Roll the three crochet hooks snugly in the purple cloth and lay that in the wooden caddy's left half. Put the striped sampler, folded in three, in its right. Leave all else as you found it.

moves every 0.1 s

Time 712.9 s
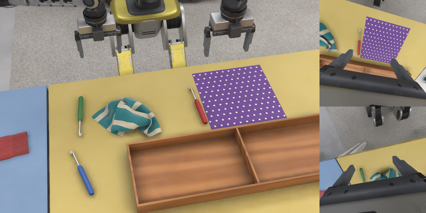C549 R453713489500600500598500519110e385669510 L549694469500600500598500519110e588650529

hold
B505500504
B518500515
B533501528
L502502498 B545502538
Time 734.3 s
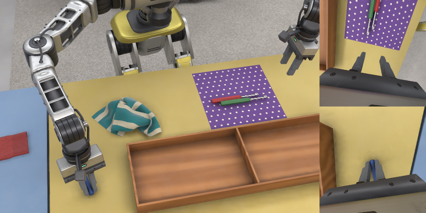C549 R452741380512597477412500453014e416685459 L602719478483599497482500598042e624665550

hold
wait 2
R500492500 L497506482500500498500
R500483500 L494512463501500496496
R499475500 L492516451501500495500
R501469501500501500500 L491517447501500494500e475498445
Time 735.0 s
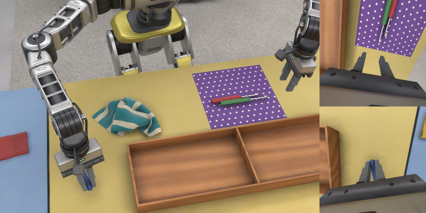C549 R452733381512597477411500453014e416683459 L599724461489599498482500598038e620664536

R511469509500508500500e499483501 L492516450501500494500e471499448
R523474517501515500500 L493513457500500495500e474505458
R531482525500519500500 L496508476e485505477
R536490529500521500500 L499503492
R540495532501523500500
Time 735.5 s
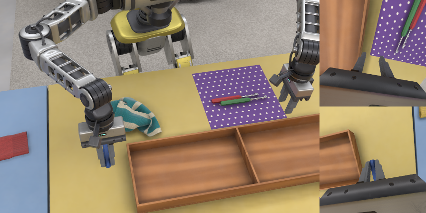C549 R468722392504596474401500484014e416676460 L596729446494600499482500598038e609666518

R544497534501524500500
R547498537500526500500
R550499540500528500500
R553500542501529500500
R555500542501530500500
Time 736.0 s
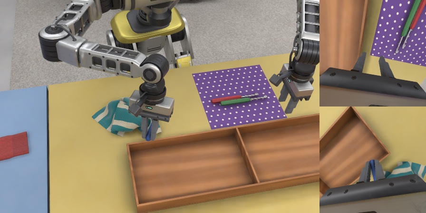C549 R495721414491597476406500534014e431673454 L596729446494600499482500598038e609665518

R555500543500530500500
R555500543500530500500e557494497
R553500542500530499500e557494502
R551501540500529499500
R548501538500527500500e554493512
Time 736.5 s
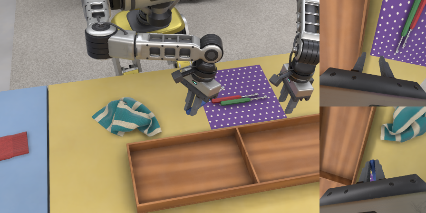C549 R525722437479597484438500579014e462670454 L596729446495600499482500598038e609666518

R545502536500525500500e551491516
R542503533500523499500e546493518
R538506529500521499500e542495520
R529514522500520499500e531505515
R519524515500518500500
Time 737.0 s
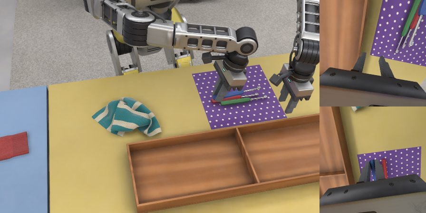C549 R545727452475597494476500597014e486668463 L596729446494600499482500598038e609665518

R510528508500510500500
R503527503500503499500
R500522501
R499518501
R499513502
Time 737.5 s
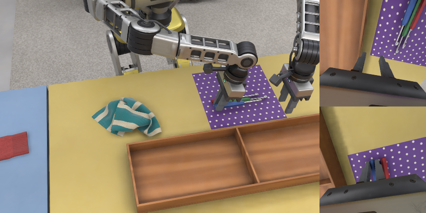C549 R546739454475597495482500598014e489675464 L596729446494600499482500598038e609665518

R500509502
R500504501
R500501500500500500510
R500500500500500500508
hold
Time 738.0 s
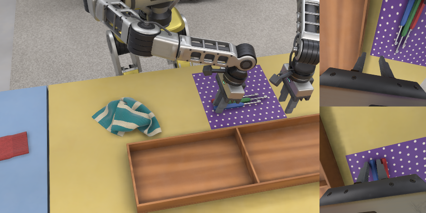C549 R546741454475597495481500598022e489676463 L596729446494600499482500598038e609665518

hold
R500497500
R500484500
R500472500500498500500
R500476500500487499500
R499486500501474499503
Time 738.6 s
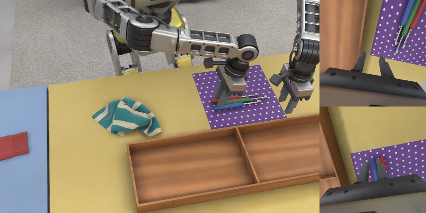C549 R546733454475597494478500597022e488672463 L596729446494600499482500598038e609665518

R499490499501468498500
R500490500501466498504
R500488500501463498500
R500488499502460498500
R500489496503457499500
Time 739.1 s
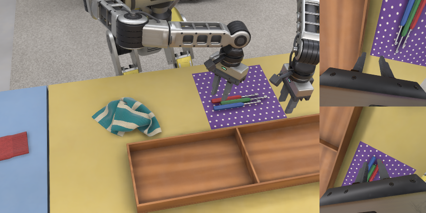C549 R546726454488598483418500558028e481667460 L596729446494600499482500598038e609665518

R499490493503454499505
R499494489503451499500
R499500487504450500500
R499504485504450501500
R499505485503450501505
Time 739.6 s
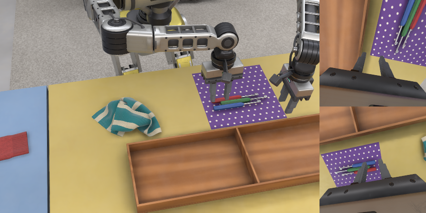C549 R546724448504599486405500469033e471669456 L596729446494600499482500598038e609665518

R498505486503451501500
R498506487502452502500
R499505488502455502500
R499505489502458502500
R499504489501461502500
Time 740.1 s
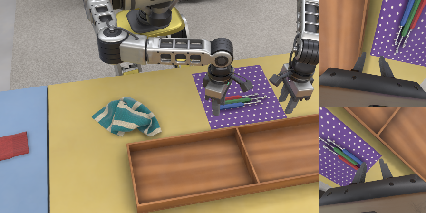C549 R545727441508600497463500407038e469675455 L596729446494600499482500598038e609665518

R499504490500464502500
R499504492500468502500
R500503493500472502500
R500502495499482501500
R500501498499492500500
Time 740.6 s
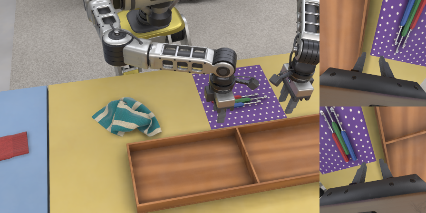C549 R544729437505600501516500401038e472677455 L596729446494600499482500598038e609665518

R499501499500497500500
hold
R500500500
hold
R500502500 L500502500
R500516500 L501516500
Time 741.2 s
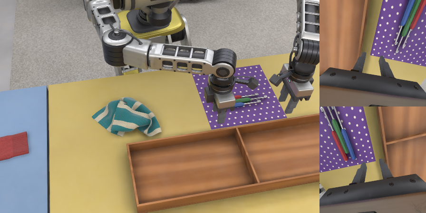C549 R544729437505600501519500402038e472677455 L596729446494600499482500598038e609666518

R500529500 L501529500
R500529500 L500529500
R500521500 L500521500
R500514500 L500514500
R500510500 L500510500
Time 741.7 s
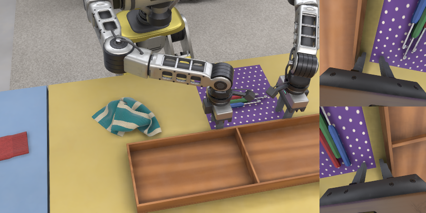C549 R544742437505600501519500402038e472684455 L596742446494600499482500598038e610671517

R500505502 L499505502
R499504504500500500491 L499504505500500500490
R499504506 L499504506
R499504506500500500482 L499504506500500500481
R499504505 L500504506
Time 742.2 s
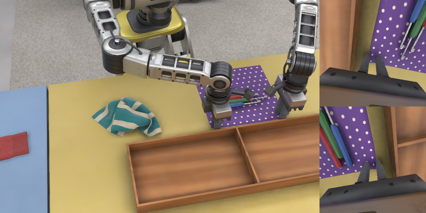C549 R544742439505600501519500402019e471684454 L596742448495600499482500598019e611671518

R498504505500500501490 L500504506501500500490
R498504506 L499504506
R499504505 L499504506
R499504504
hold
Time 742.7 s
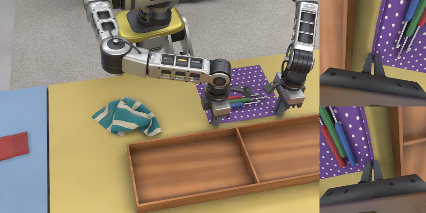C549 R543742441505600501518500402008e470684454 L595742451495600499482500598008e612671520

hold
R500504501500500500495 L501504501500500500495
hold
hold
hold
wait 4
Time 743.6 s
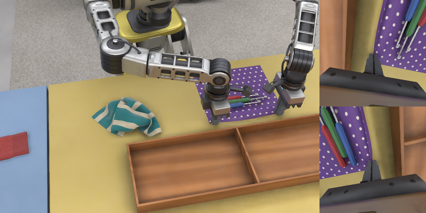C549 R543742441505600500518499402002e470684454 L595742451495600498482501598002e612670520

R499494503499500500500 L500494504499500500500
R498484506496500499500 L499484507497500499500
R498477509494500499500 L498478510494500499500
R498479513494500499500 L497479513494500499500
R498484516494500499500 L498483515494500499500
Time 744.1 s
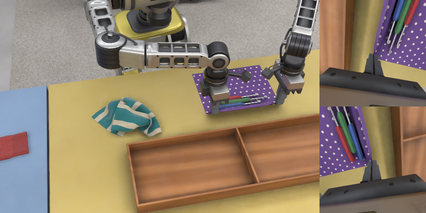C549 R543733446507599492519491402002e467678454 L595733456497599490482509598002e616666528

R496487518494500499500 L497487517493500499500e510491526
R495491520493500499500e493488500 L496492520493500499500
R496496521492500498500e497487501 L496497522492500498500
R497504520491500498500e499492501 L497503521491500498500
R496510518489500498500 L497509518489500498500
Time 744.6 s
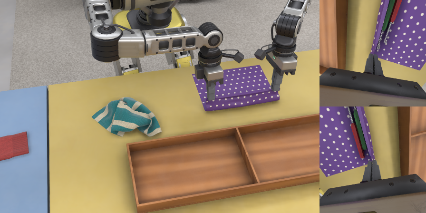C549 R540731457510597476518475405002e465672454 L593731467500597474482525595002e622664544

R497514515487500498500 L497514515487500498500
R498514512486500498511 L497515512486500498511
R499509507491500498500 L498510507491500498500
R499503502497500499500
L500500499500500500500
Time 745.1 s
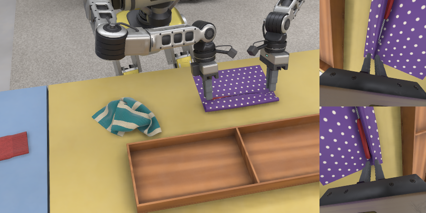C549 R539736461513591461517459410013e468672455 L592736471503591459483541590013e626670555

R500501501502500501500 L500501501502500501500
R499505509512500503500 L499505509512500502500
R497508518523500504500 L497508518523500504500
R495507523526500505500 L495507524526500505500
R494503527524500505510 L494503527524500505510
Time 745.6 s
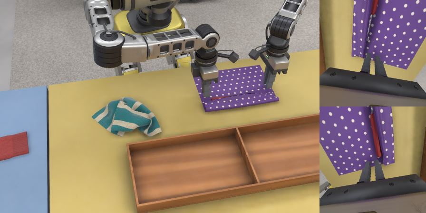C549 R538739470507599492518491402013e466677453 L590739480497599490482509598013e624668549

R494499530515500503500 L494499529515500503500e499495500
R494497530505500501515 L494496530505500501522e503498517
R494495535 L493495535e506504529
R493494538 L493495538
R493494534 L493495534
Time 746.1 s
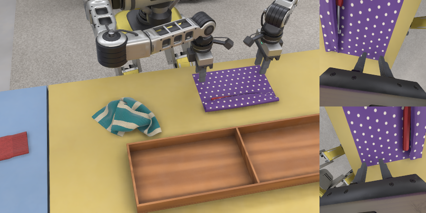C549 R534736488505600500519500402036e468677454 L587736498495600498481501598036e626669558

R494496527 L494496527e503513524
R497498517 L497497517501500500500e502510515
R499499507501500500503 L499499508e501505506
hold
R500500500500500500500
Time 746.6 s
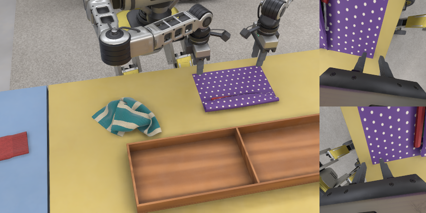C549 R533735495505600501519500402039e470676455 L585735505495600499481500598036e627673566

hold
hold
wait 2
R500510500 L500510500
R500519499 L500518499
R500518499 L500518499
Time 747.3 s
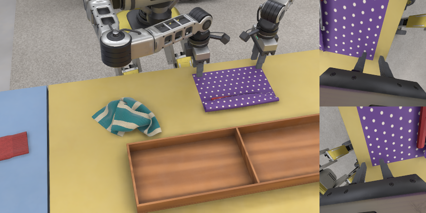C549 R533740495505600501519500402039e471678455 L585740504495600499481500598036e627674565

R500512499 L501512499
R501506498 L501506497
R501504496500500500490 L501504496500500500492
R501504494 L501504495
R501504494501500501488 L501504495501500501487
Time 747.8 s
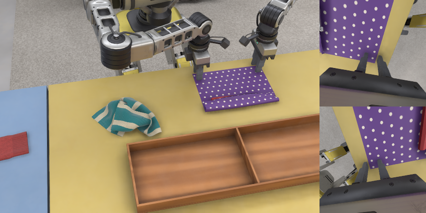C549 R534742493505600500519499402029e470680454 L586742503496600498482501598028e627674563

R501504494 L502504494
R501504494501500500492 L502504495501500501492
R501504493 L501504495
R500504494500500500495 L501504495501500500495
R500504496500500500495 L501504496500500500495
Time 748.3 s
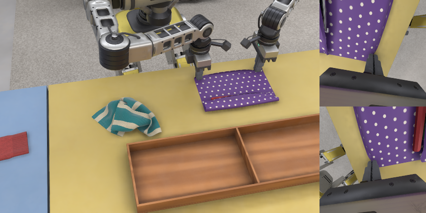C549 R534742490505600500519499402002e469680454 L586742500495600499482500598002e627673560

hold
hold
hold
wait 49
R501487494502500501500 L501487495502500501500
R502471489 L502471490503500501500
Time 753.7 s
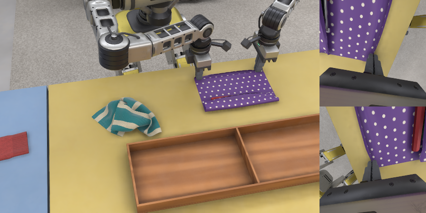C549 R534740489505600502519501402002e469679454 L587740499495600500482499598002e627672559

R503465484502500500500 L503465484e495482488
R504467480503500500500 L504467480502500500500
R505471474503500501500 L505471475503500501500
R505475471503500501500 L505475471503500501500
R506480469 L506480468503500500500
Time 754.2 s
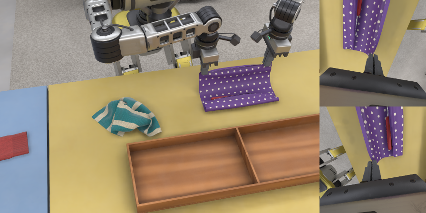C549 R537723477504600507519506402002e465673454 L589723487494600505482494598002e623664549

R507485466502500500500 L507485466502500500500
R507491464503500500500 L507491464502500501500
R507496463503500501500 L507496463503500501500e485494466
R507502463502500501500 L507502463503500500500e483497465
R508507464502500500500 L508507463502500500500e483503466
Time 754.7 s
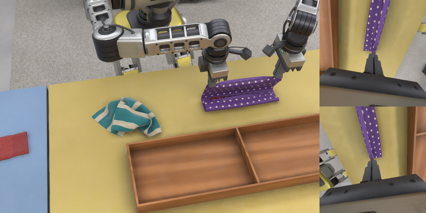C549 R540718457503599512519511402002e467673454 L592718467493599510482489598002e616660531

R507514466503500500500 L508515466502500500500
R506520469503500501500 L507521469503500500500
R505527474503500501500 L505527474503500500500
R504532481503500500500 L504532480503500500500
R503537489503500500500 L503536489503500500500
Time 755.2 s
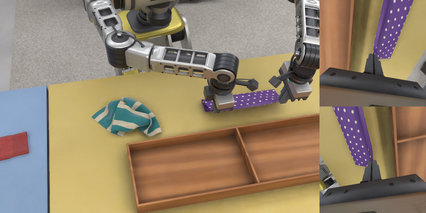C549 R543729442502598518519517403002e475680456 L595728452492598516482483597002e606668514

R501536495503500501511 L502536495503500501511
R501522498 L501523498
R500507499
hold
R500500500498501499500 L501500500498499499500
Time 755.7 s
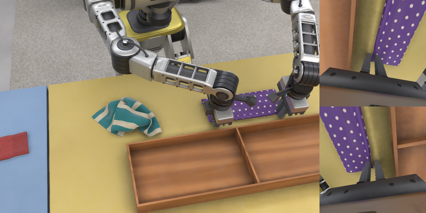C549 R544740440501598521519521404013e477686457 L596740450491598519482479596013e604674510

R501503495489501498500 L502503495489499497500
R502504490480500496500 L502504490480500496500
R503500487485500497500 L502500488485500498500
R503494486495500499500 L502493486
R502482488 L502482488
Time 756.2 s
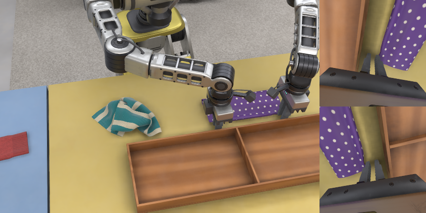C549 R545740435505600501518500402013e473683455 L597740445495600499481500598013e609672516

R499471494500499500503 L500472494500500500511e494486498
R488466496500496500500 L494466501500500499500e496480502
R476466495500493501503 L485468507500501498516
R466467496500491501500 L468479516
R458471499500490501505 L453491524501500498514
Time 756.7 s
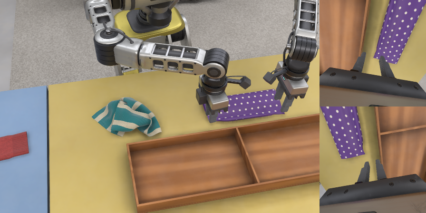C549 R538725432504600501526500403019e465674454 L592726445496600499482501598040e608663517

R449481503500489501500 L446499527
R440491508500488501504 L445501527501500498500
R434499512500487501500 L451502525e492487498
R431503514500486501505 L460501521500500499500
R430506516500486501500e433506516 L478501512
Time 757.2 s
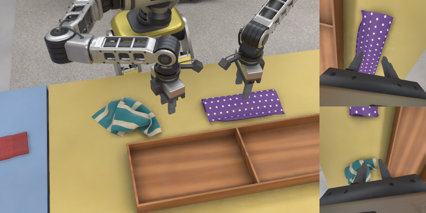C549 R506718436503600500547499412033e432674454 L564725460500600500482500598054e605656518

R430507516501486502503e434507523 L493501503
R433507515501487502500e440507528 L499500500
R437507514500488501500
R442507513500488501500
R447507512500489501500
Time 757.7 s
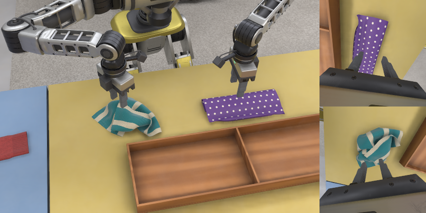C549 R470721444502600500568499426036e400678470 L561725462500600500482500598054e604656517

R453506510500491501500
R461504509500493501500
R476502506500495501500
R489501502
R496501500
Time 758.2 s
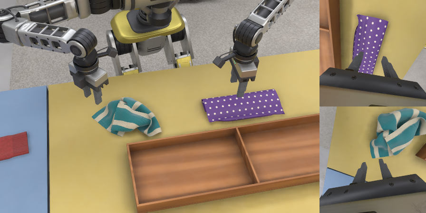C549 R449723449500600500577500437036e387681484 L561725462500600500482500598054e604656517

hold
hold
hold
L500515500500500500509
L501530500500500500510
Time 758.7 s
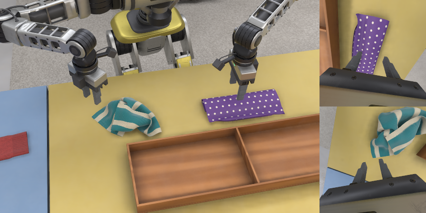C549 R449723449500600500577500436036e387681484 L561730462500600500482500598064e605657517

L501531499
L500524500
L500520500
L500518500
L500510500
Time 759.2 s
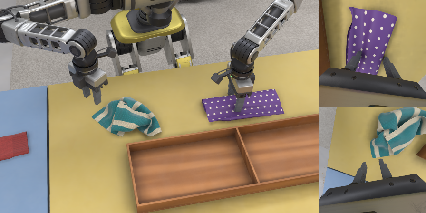C549 R449723449500600500577500436036e387681484 L561741461500600500482500598064e605664514

L500503500
hold
L500500500500500500489
hold
hold
hold
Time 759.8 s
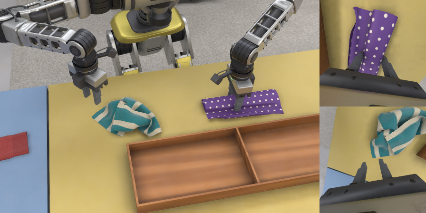C549 R449723449500600500577500436036e387681484 L561742461500600500482500598053e605664514

L501500500500500500490
hold
hold
L500500500500500500497
hold
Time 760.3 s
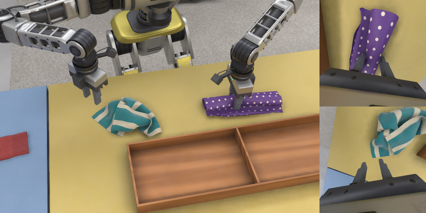C549 R449723449500600500577500436036e387681484 L561742461500600500482500598040e605664514

hold
L500500500500500500490
hold
hold
hold
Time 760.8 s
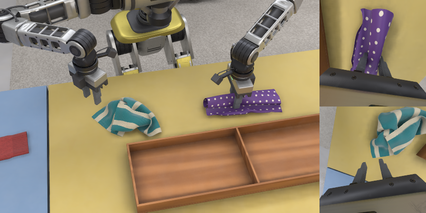C549 R449723449500600500577500436036e387681484 L561742461500600500482500598030e605664514

L500500500500500500490
L500500500500500500490
L500502501501500500490
L500500500500500500490
L500500500500500500491
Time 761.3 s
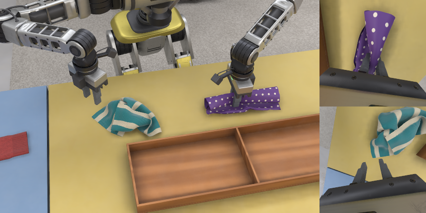C549 R449723449500600500577500436036e387681484 L561742462500600500482500598017e605664514

L500500500
hold
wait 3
L500487500499500500500
L500473500498500500500e500484507
L501466499498500499500
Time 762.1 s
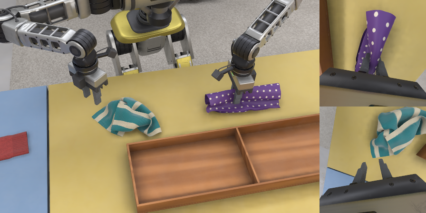C549 R449723449500600500577500436036e387681484 L561736461500600498482502598017e605661516

L505466498498500499500
L518474493497499500500
L531484488497499500500
L539495484497500499500
L542503481497500499500
